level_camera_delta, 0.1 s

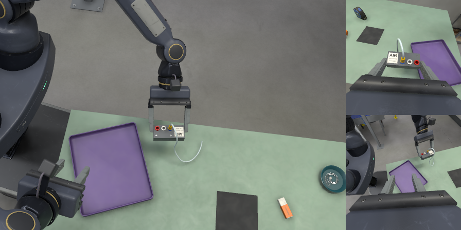R -160 719 190, 19 70 68, 96 0 -27, 46. L 60 906 369, 2 66 -75, -100 0 -3, 90. Camera 1050, 7 91 41, 100 -8 0

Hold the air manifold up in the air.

R500501500 L454483482500512500490
